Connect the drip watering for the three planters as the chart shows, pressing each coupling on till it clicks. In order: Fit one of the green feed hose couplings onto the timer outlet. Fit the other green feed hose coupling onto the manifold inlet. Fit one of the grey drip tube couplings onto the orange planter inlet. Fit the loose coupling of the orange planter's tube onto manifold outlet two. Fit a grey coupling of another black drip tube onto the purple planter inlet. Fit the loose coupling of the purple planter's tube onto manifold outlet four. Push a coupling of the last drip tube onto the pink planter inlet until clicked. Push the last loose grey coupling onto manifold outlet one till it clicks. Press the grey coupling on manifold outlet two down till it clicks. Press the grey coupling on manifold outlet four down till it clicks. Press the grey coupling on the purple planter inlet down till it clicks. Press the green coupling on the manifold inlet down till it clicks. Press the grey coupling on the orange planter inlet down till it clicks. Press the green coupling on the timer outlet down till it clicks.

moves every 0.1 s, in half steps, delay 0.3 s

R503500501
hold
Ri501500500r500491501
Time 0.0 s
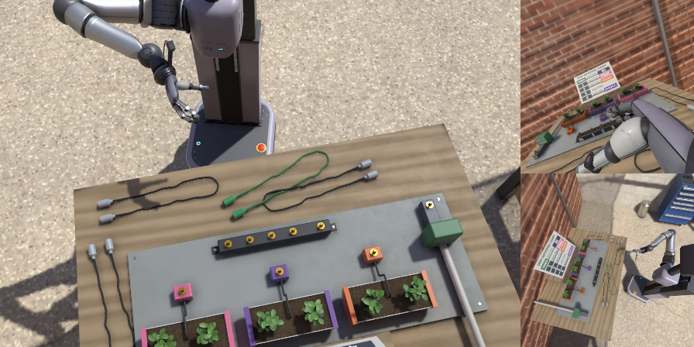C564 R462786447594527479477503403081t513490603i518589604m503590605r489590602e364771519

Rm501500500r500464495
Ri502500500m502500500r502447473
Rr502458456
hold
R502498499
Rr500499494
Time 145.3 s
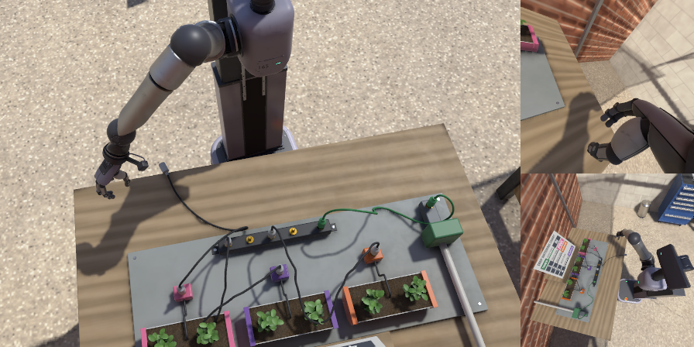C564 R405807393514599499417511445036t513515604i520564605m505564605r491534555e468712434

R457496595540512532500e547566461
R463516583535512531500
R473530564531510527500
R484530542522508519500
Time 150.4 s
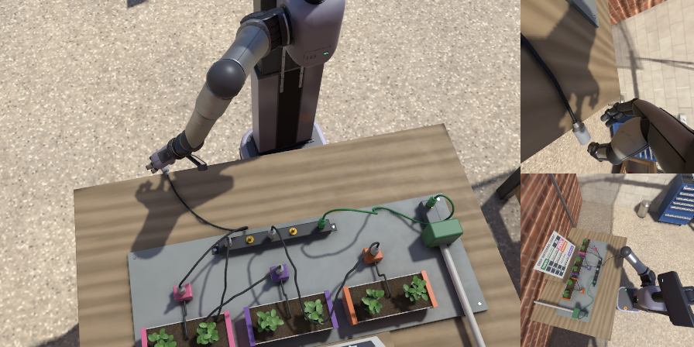C564 R426845430480591537413500451036t513515604i520564605m505564605r491534555e484735430

hold
R503516503503498503500
R503536503506496504500
R504552505509496507500e495556481
R501556504509496507500e493560481
R501546504e494550485
R501532504
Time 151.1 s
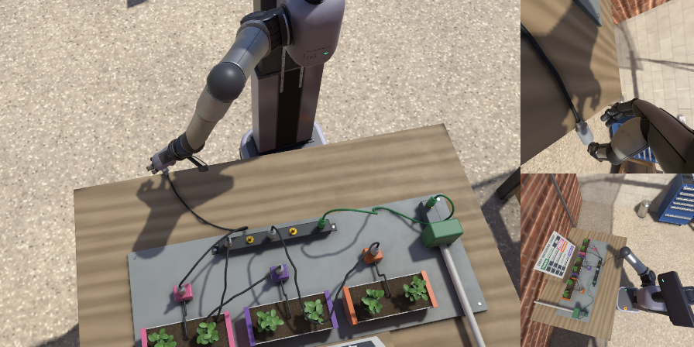C564 R426848430478590538413500450036t513515604i520564605m505564605r491534555e484737429

hold
hold
hold
Rt500504500i500496500m500496500
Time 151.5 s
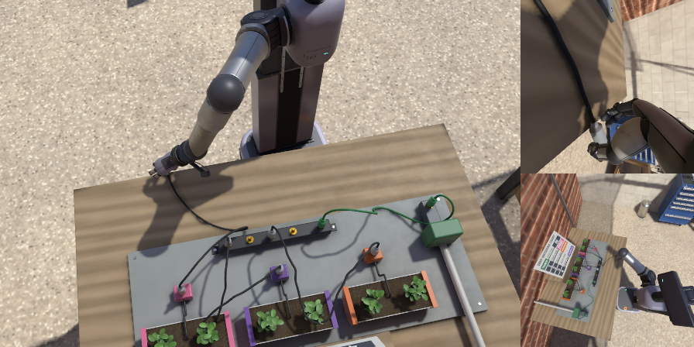C564 R426854430475588541414500449036t513515604i520564605m505564605r491534555e483745426

Rt500505500i500495500m500495500
Ri500495500m500495500
Rt500504500i500495500m500495500
Rt500503500i500495500m500495500
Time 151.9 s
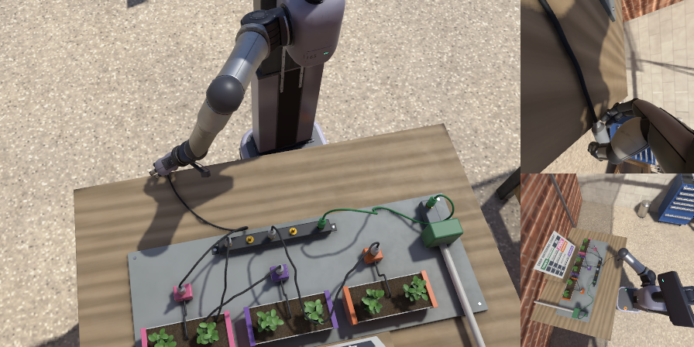C564 R426855430475588541414500449033t513516604i520562605m505562605r491534555e483746426

Rt500503500i500495500m500495500
Rt500503500i500495500m500495500
Rt500503500i500495500m500495500
Rt500499500i500499500m500497500
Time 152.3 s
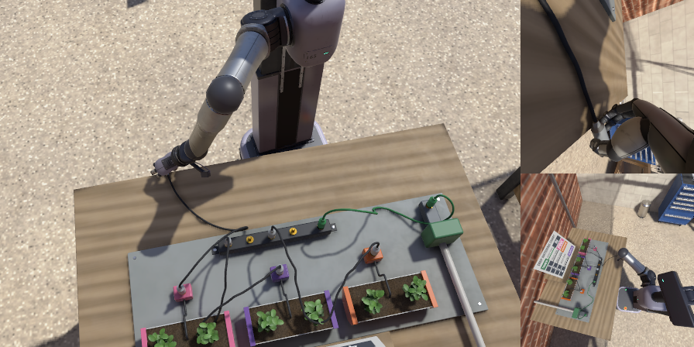C564 R426855430475588541414500449022t513521604i520555605m505555605r491534555e483746426

Rt500507499i499497499m500498499
Rt501515496i498494498m500495497r500500498
Rt502521494i498491497m499492496
Rr500500498
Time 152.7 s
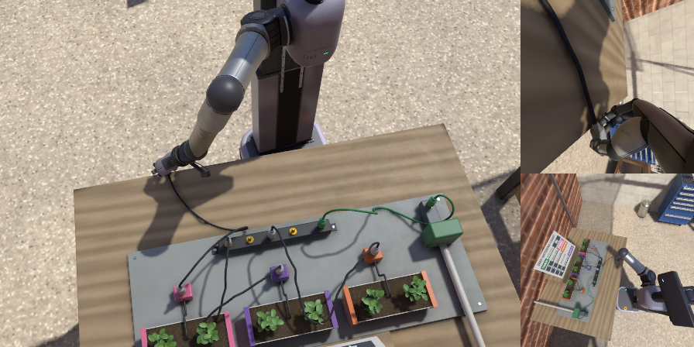C564 R426855430475588541414500449019t513521605i520553606m505552606r491534555e483746426

Rt502519494i499489496m499491496r500500498
Rr500500498
Rr500500498
Rr500500498
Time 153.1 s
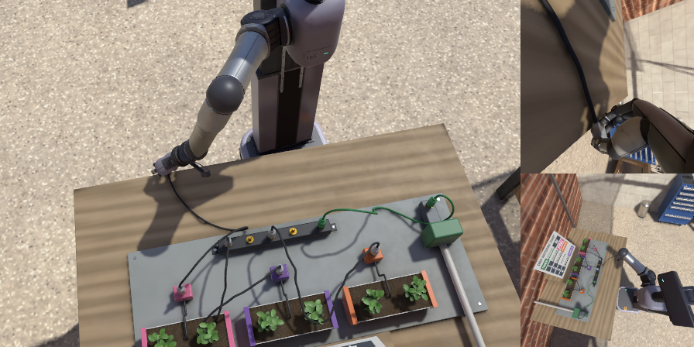C564 R426855430475588541414500449016t513524604i520552605m505551605r491534553e483746426

hold
Rr500501498
R503494501
R506472500496500500500
R514446497489502498500r500501498
R534422494476506494500
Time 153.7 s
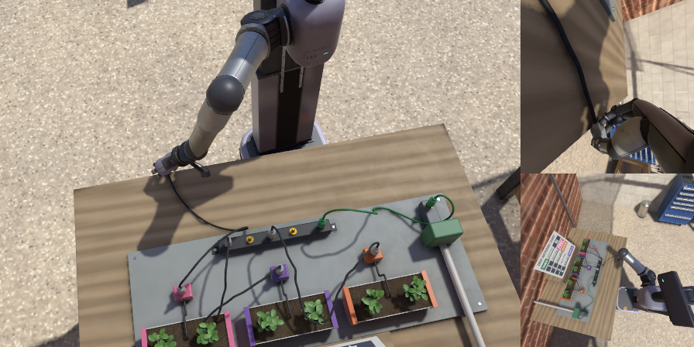C564 R426855430475588541414500449015t513524604i520552605m505551605r491535550e483746426

R553408488465510492500
R576408482455514489500
R591416476451514489500
R603428472450514487500
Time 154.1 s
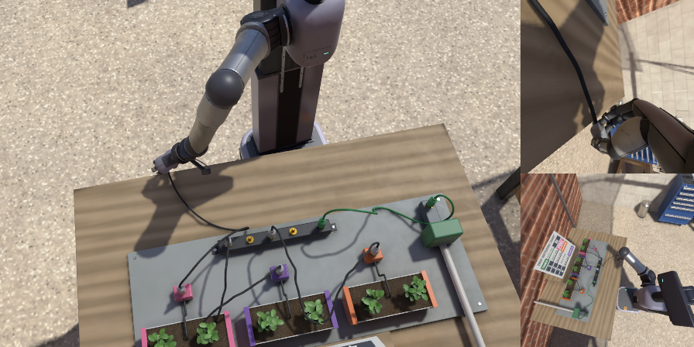C564 R428850430477590537413498450015t513524604i520552605m505551605r491536548e483740428

R610440469450514487500
R616450467450514487500
R619458465450514487500
R623466464450514487500e491484521
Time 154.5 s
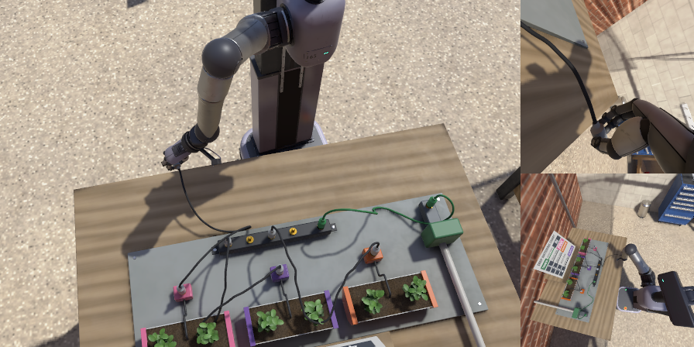C564 R440837426484597516410492457015t513524604i520552605m505551605r491536547e482723437

R623472464448514488500e492498507
R625476463448514488500e496512491
R625480463448514488500
R626484461450514487500
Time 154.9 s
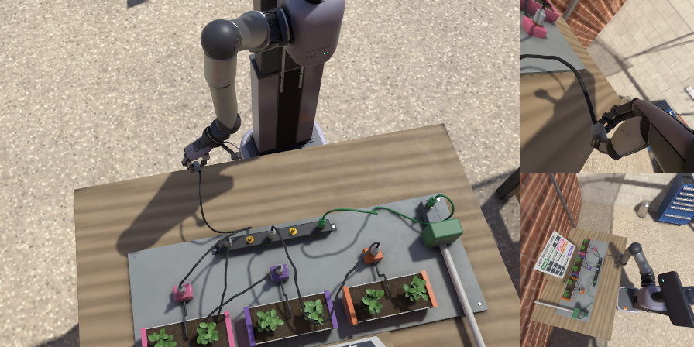C564 R458830420490599491406488467015t513524604i520552605m505551605r491536547e482717443

R626490461450514487500
R626494461449514485500
R626496461449514485500
R626500461449514485500
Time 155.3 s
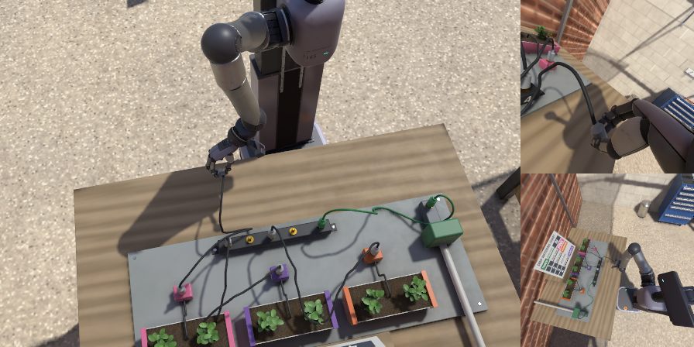C564 R476827413494594466404486477015t513524604i520552605m505551605r491536547e482719440

R628502460448514488500
R628508460448514488500
R627512458450514487500
R626518459450512487500
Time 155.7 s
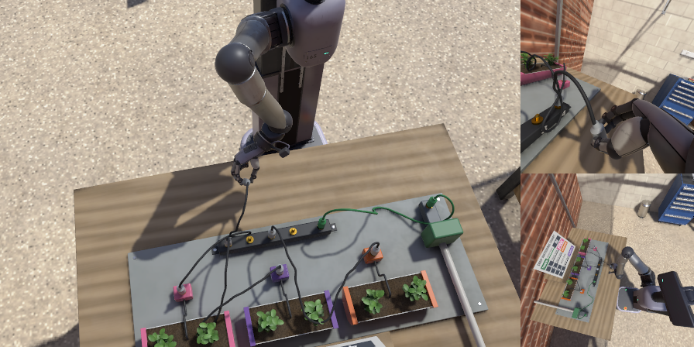C564 R495826406497582443401488488015t513524604i520552605m505551605r491536547e491727432

R620522456452512486500
R604530458455512487500
R584532462462510489500
R555526475474506493500
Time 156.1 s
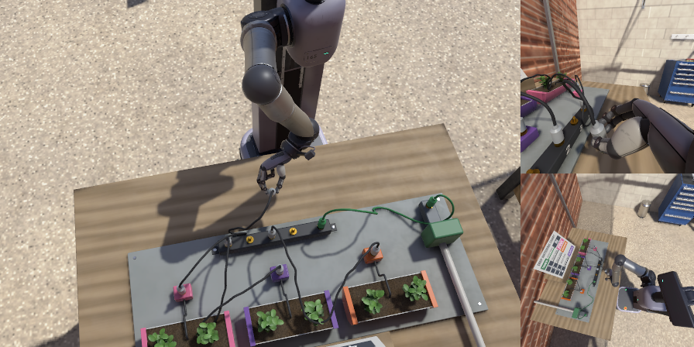C564 R513827398496565424400492499015t513524604i520552605m505551605r491536547e506737425

R529516487t502520493i498489496m500492497
hold
hold
hold
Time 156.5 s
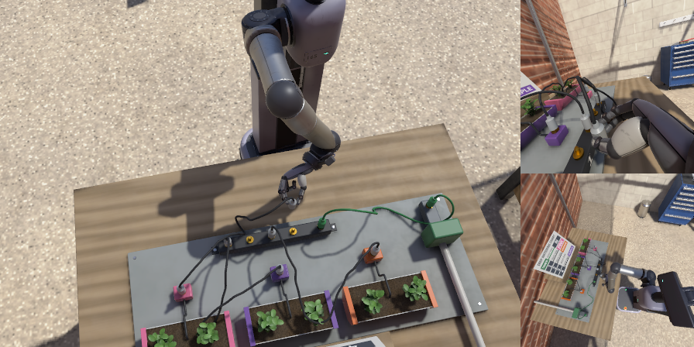C564 R527831392494548412400498506015t513524604i520552605m505551605r491536547e519749424

hold
hold
R498498484t502524491i497486495m500490496
R497498465t504535483i496480492m499484492
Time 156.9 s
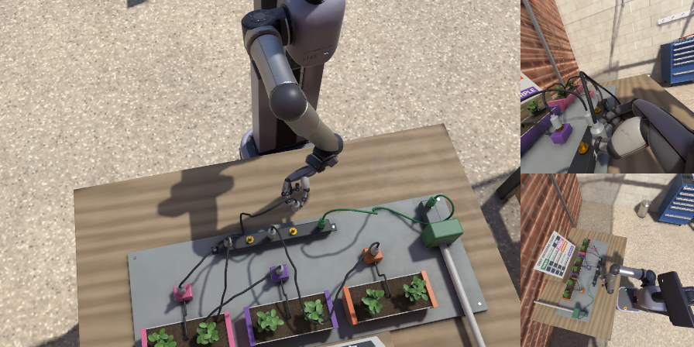C564 R529832391495545411400499506015t513524604i520552605m505551605r491536547e520750424

R494498445t505538480i496478491m499482491
R494502434503500501500t505538479i498477490m500481491
R494510434i499476489m502482490
R493516443
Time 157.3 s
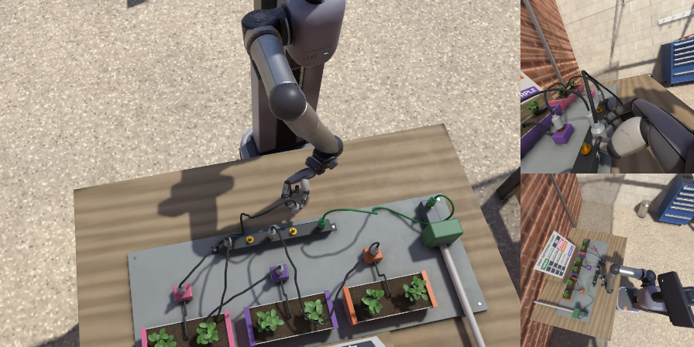C564 R528832388495545411400499506014t513525604i517553606m502550605r491536547e520750423

R496520461
R499520479
R500522494
R500524500
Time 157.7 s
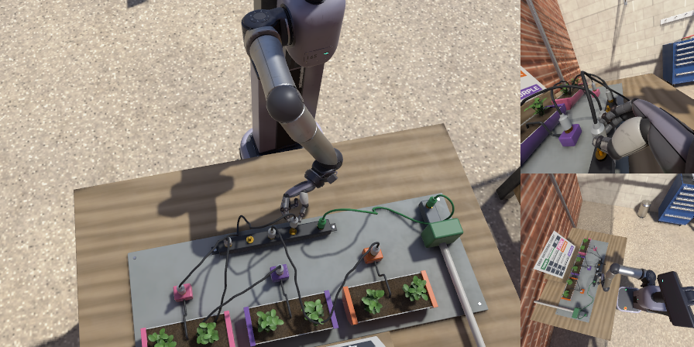C564 R527833378494546412400499506014t511525604i521552606m504551606r491536547e519752423

R501528502
R501530502
R501532502
R500534500
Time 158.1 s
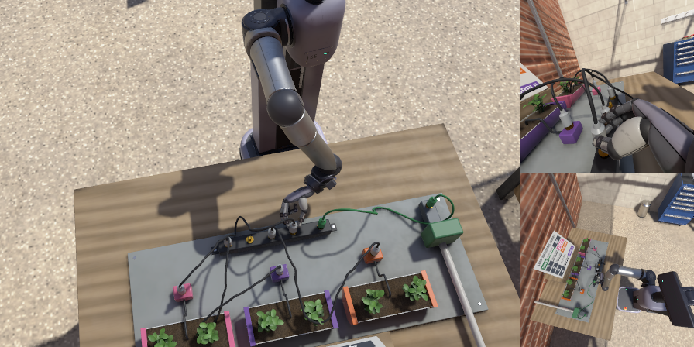C564 R527837377494547412400499506014t511525604i521552606m504551606r491536547e519755423

R500530500
R500524500
Rt503537479i495477490m500480489
hold
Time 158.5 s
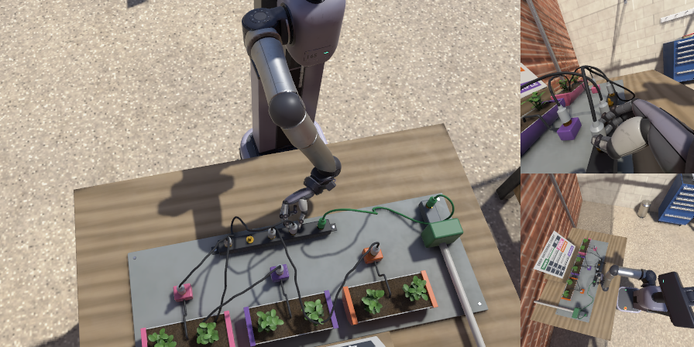C564 R527840377494545411400499506014t515525604i522552606m504551605r491536547e520758422

hold
hold
hold
hold
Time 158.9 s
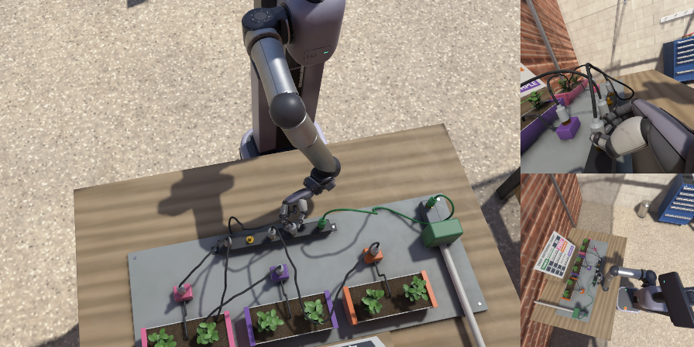C564 R527841377494545411400498506013t519527603i517554606m505551605r491536547e521760422

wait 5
R501508497
R501500497
R502492499
R500488500
R501488502
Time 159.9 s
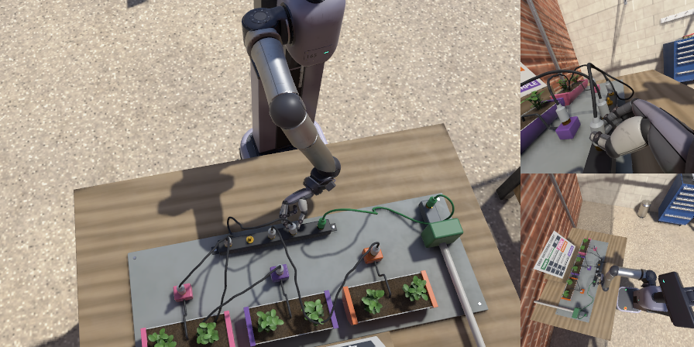C564 R527841377494545411400498506013t519527603i517554606m505551606r491536547e521760422

R501490502
hold
hold
hold
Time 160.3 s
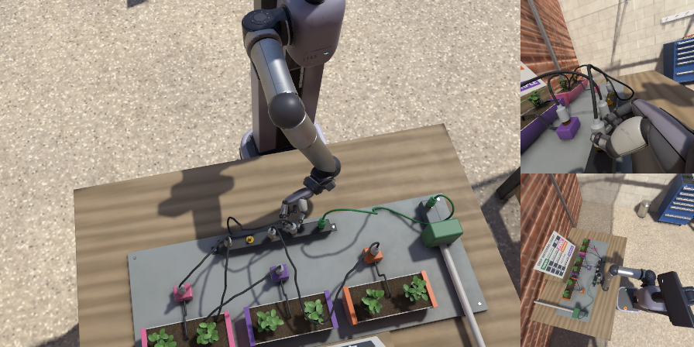C564 R527840377494547412400498506013t517527603i516554606m505551606r491536547e520758422

hold
hold
R503494501
R503492501
R503492501t502535480i500475489
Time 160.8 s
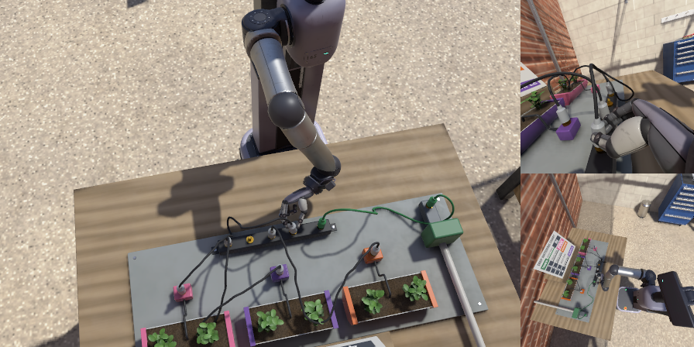C564 R527840377494547412400499506013t517527603i516554606m505551606r491536547e520757422

hold
R501498502
hold
hold
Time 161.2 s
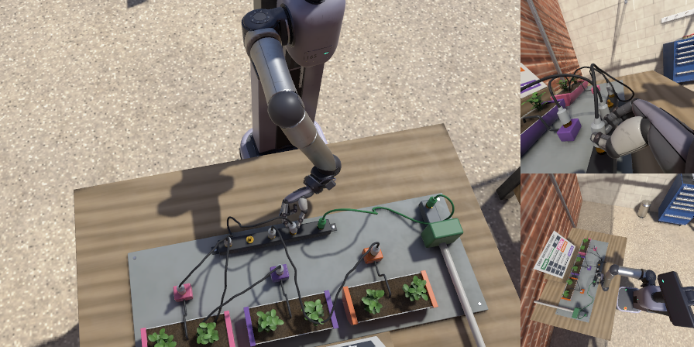C564 R527839377494546412400499506013t518527603i517554606m505551606r491536547e520757422

hold
hold
hold
hold
R500492504t502536480i495475488
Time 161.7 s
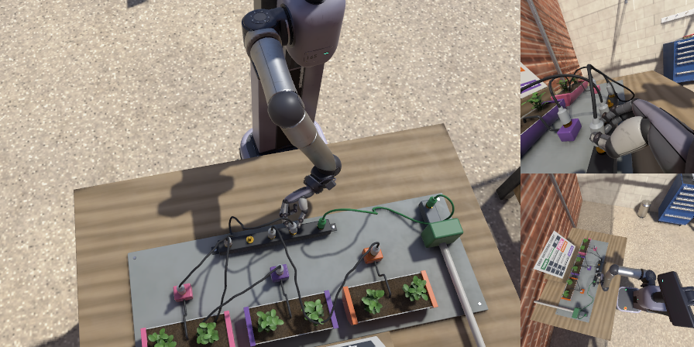C564 R527839377494546412400499506013t519527603i521554606m505551606r491536547e520756422

R500486504
R501486502
R501492502
R501504502
R501512502
R501514502
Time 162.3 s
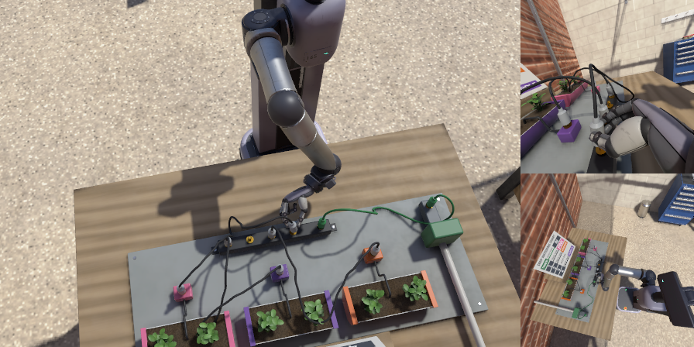C564 R527837377494547412400499506013t520526603i520554606m505550606r491536547e519755422

hold
hold
hold
hold
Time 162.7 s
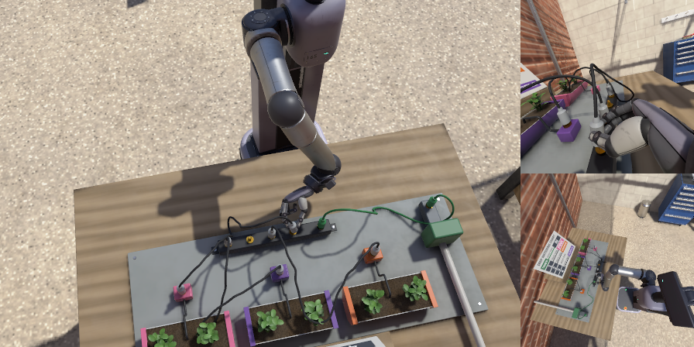C564 R527838377494546412400499506013t521526603i520554606m505550606r491536547e519756422

hold
hold
R502498499
R504498499
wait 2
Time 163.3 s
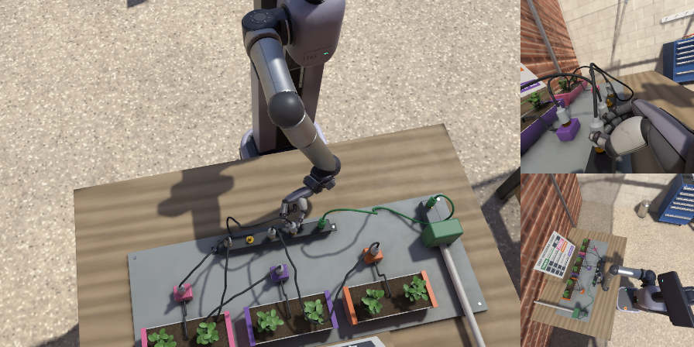C564 R527839377494546412400499506013t521526603i520554606m505550606r491536547e520757422

hold
R503502501
R503504501
hold
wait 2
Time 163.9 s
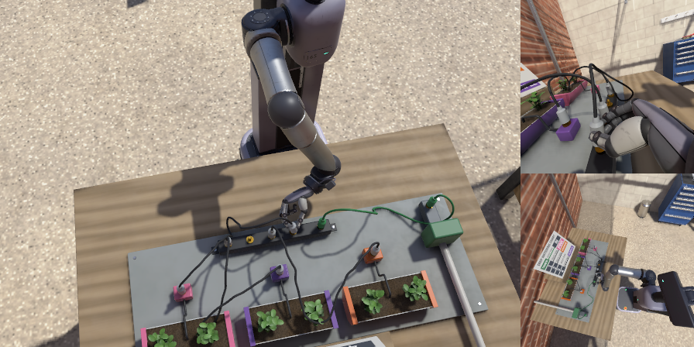C564 R527839377494547412400499506013t521526603i520554606m505550606r491536547e520757422

hold
R504500499
hold
Rt500536480i496474488m499482489
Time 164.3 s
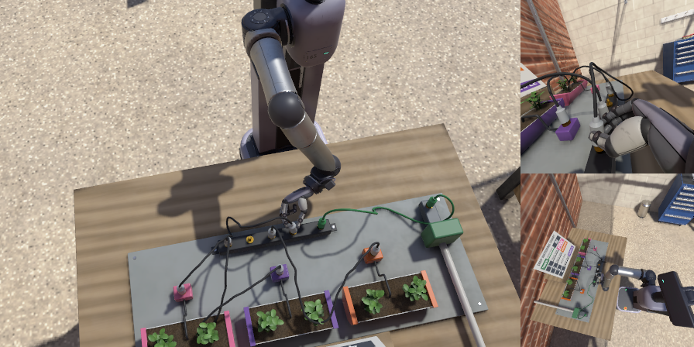C564 R527840377494546412400499506013t521526603i520554606m505550606r491536547e520757422

hold
R504502499
R504504499
hold
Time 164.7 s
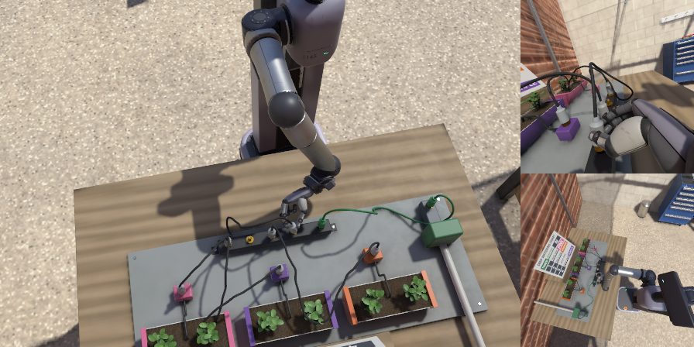C564 R527840377494546412400499506013t521526603i520554606m505550606r491536547e520757422

R504504499
R504504499
hold
hold
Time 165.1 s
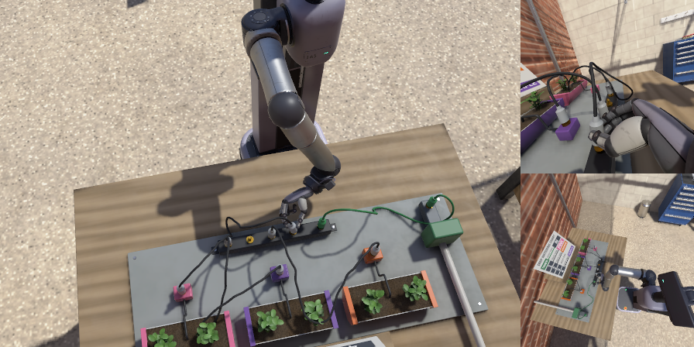C564 R527840377494546412400499506013t522527603i520554606m505550605r491536547e520758422

hold
hold
Ri496473487
hold
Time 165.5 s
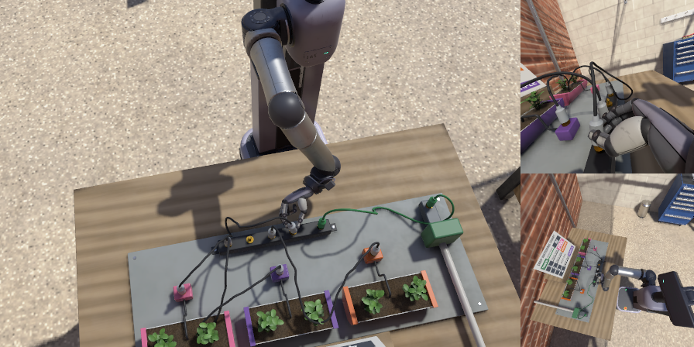C564 R527840378494546411400499506012t523527603i520554606m505550605r491536547e520758422

hold
hold
hold
Rt496535481
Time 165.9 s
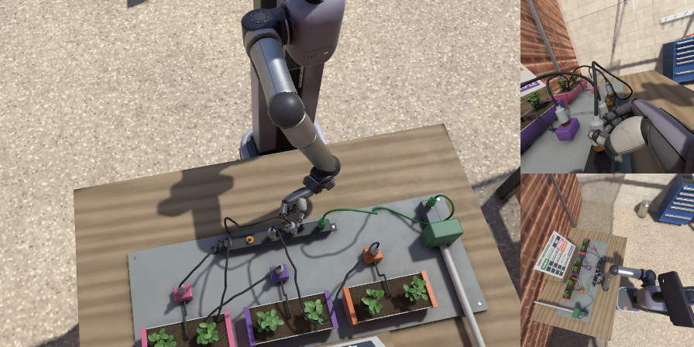C564 R526840378494546412400499506012t523527603i519554606m505549605r491536547e520758422

hold
hold
hold
hold
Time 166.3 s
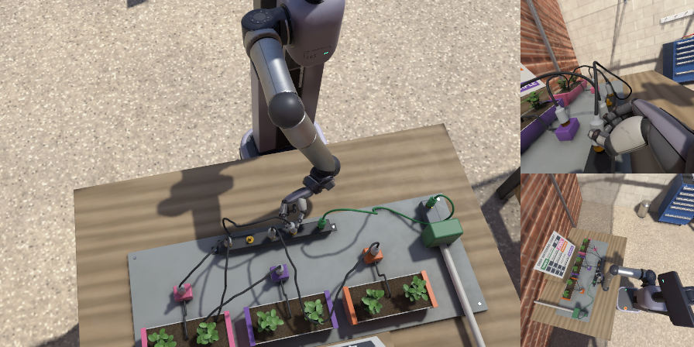C564 R526840378494546412400499506012t524528603i518554606m505549605r491536547e520758422

hold
R506504498
R506506498t495534481
hold
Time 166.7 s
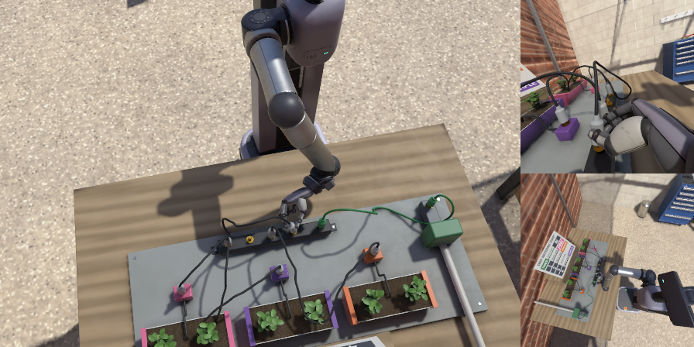C564 R526840378494546412400499506012t524528603i518554606m505549605r491536547e520758422

hold
R506506498
Rt494534481m499483490
hold
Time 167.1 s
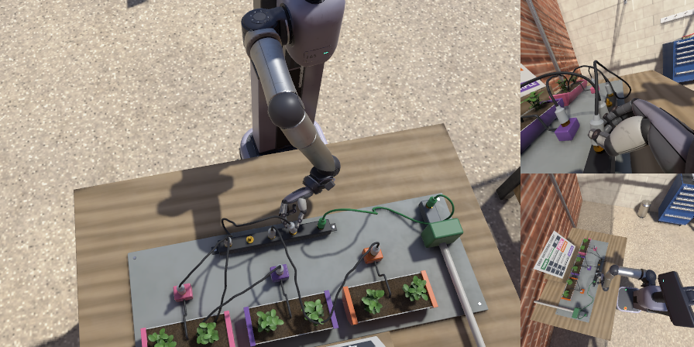C564 R526840378494546411400499506012t524528603i518554606m505549605r491536547e520758422

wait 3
Rt493534481
R507502495t492532483i498474488m499484491
R507496491t492531484i498475489m499485491
R507494489t496516494i499487496m500492496
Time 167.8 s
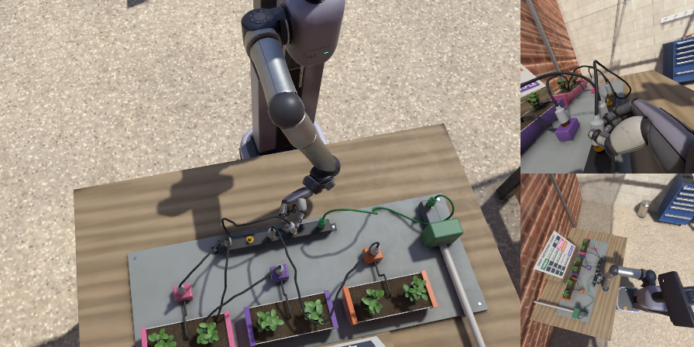C564 R526840378494546411400499506012t523528603i518554606m505549605r491536547e520758422

R505494490t502500500i500500501m498499500
R503496492t503500500i500502500m498500500
Rt503498499i499502499m499501499
Rt501498499i499503499m500503499
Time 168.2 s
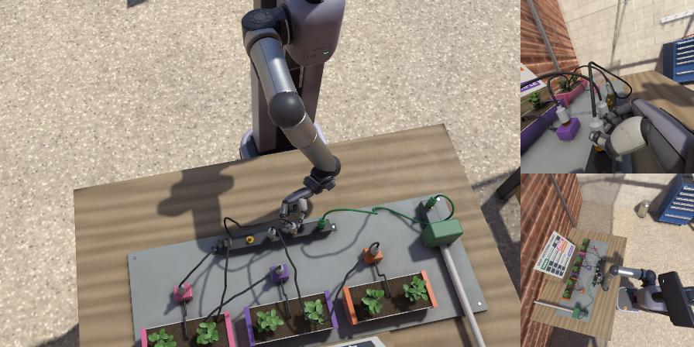C564 R527840377494546412400499506014t520526604i519554606m507551606r491536547e520758422

Rt498495500i500504499m500506500r500499502
Rt494496501i501502499m500507500r500499504
Rt493498501m500504500r500499504
Rt492502501i502499500m500495500r500499506
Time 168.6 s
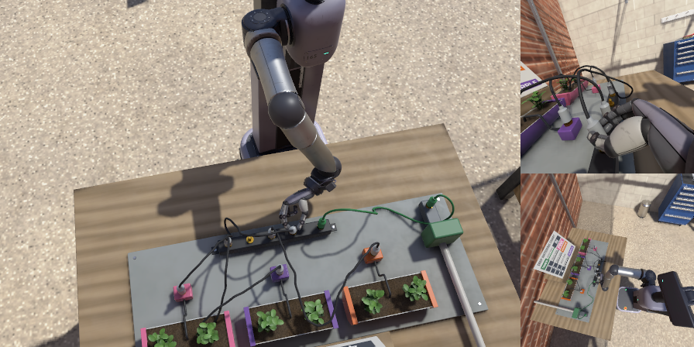C564 R527839376494547412400499506018t523524603i518557606m505553605r491536547e520757422

Rt495503500i501500500m500496500
Rt497504500m500495500
Rt499504500m500495500
hold
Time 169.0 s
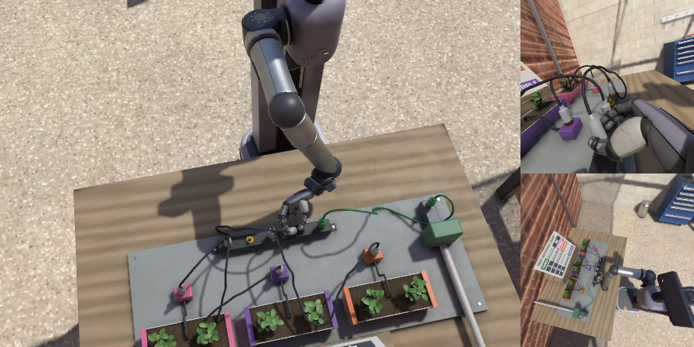C564 R527839376494546412400499506025t516521604i519559605m505558605r491535552e520757422

Rt500503500m500501500
Rt500501500
Rt501509497i500495499m500494497
Rt500507498i500496499m500494498r500500498
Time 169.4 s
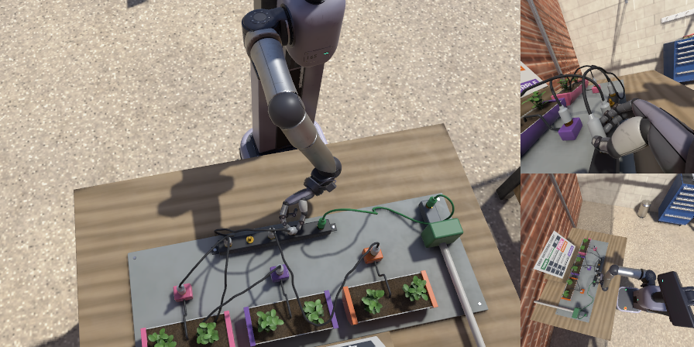C564 R527839376494546412400499506018t513525604i520559605m505552606r491534555e520757422

Rt500505499
Rt500505499r500500498
Rt500507498m499494498r500500498
Rt501509497i499497500m499493498r500500498
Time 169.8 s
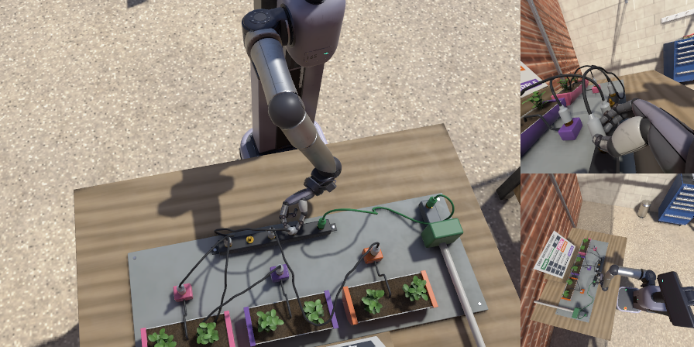C564 R527839376494546412400499506015t513528604i520558605m506553605r491534555e520757422

Rt501510497i499496500
Rt501510497m500492497r500501498
R500498504t500511497i500495499m500491496
R490488523505496502500t500512496i500494498m500490495r500501498
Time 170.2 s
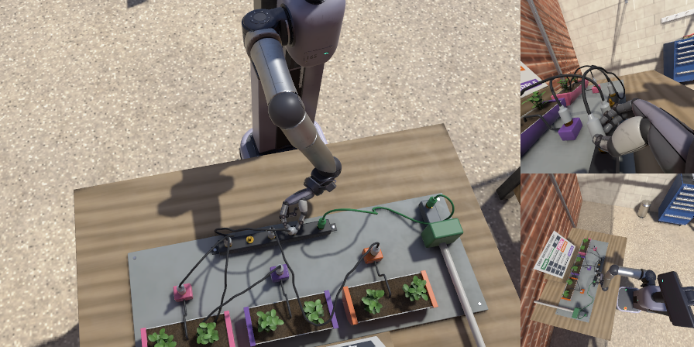C564 R527839376494546412400499506014t513528604i520557605m505552605r491534552e520757422

R475478546511492507500t500513495m500489495r500501498
R449472564521484511500t501511496m500491496
R423470574529478515500m499493498r500500498
R402474576537474518500i500498500r500500499
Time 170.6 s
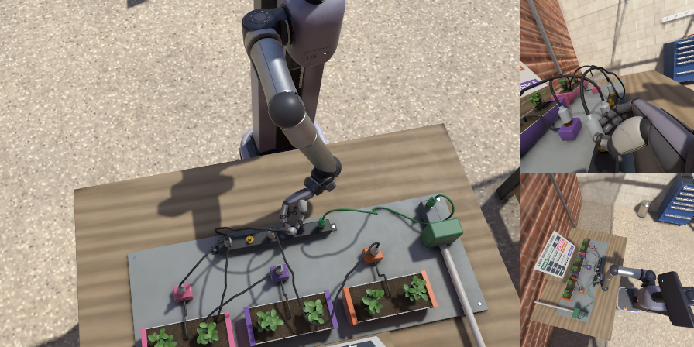C564 R527839377495547412400499505010t513530603i520554605m505551605r491535550e520757422

R387478573539472519500t499492504i501503502m500501503r500498507
R381482569542470520500t498493504i501501502m501499502r500498508
R377486564543470522500t499496503i500499501m501498501
R375490560543470522500t499502501i500496500m500497500
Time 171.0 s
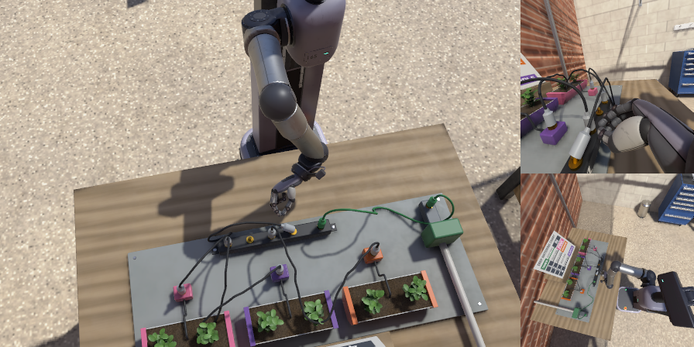C564 R518835386500557418400492495000t514539600i519551603m505544603r491536548e513747423

R403494548534478517500t500504500i500495500
R439496532i500496500
R473498514510494505500i500495500
R493498505t500502500i500495500
